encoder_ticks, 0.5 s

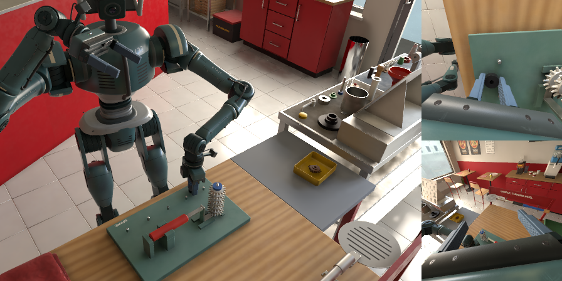R joints 90 40 -35 120 -103 82 26, 438 -87 587, 69 62 -37, 70 -70 14, 110. L joints 63 36 -89 102 -115 79 152, 409 128 37, 0 -1 -100, 99 -11 0, 29. Torso joints 451. Base. Camera 1228 -327 977, -67 43 -61, 50 86 5
3072,2503,1648,3411,871,2986,2342,110,2760,2460,1032,3210,740,2950,3774,29,451,0,0,2048

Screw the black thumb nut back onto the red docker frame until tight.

3072,2503,1648,3411,871,2986,2342,110,2785,2468,1052,3240,766,2985,3790,24,451,0,0,2048
